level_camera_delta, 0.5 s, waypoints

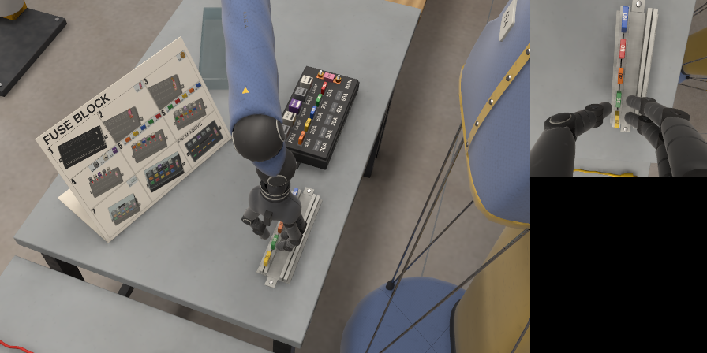R 21 1181 680, 0 100 0, 94 0 -35, 21, tips 0 -22 176, 15 21 178, -15 21 178. Base. Camera 1251, 0 81 58, 100 0 0

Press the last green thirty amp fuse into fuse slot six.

R500528503500500500495t500502500i500498500m500498500 B500500500
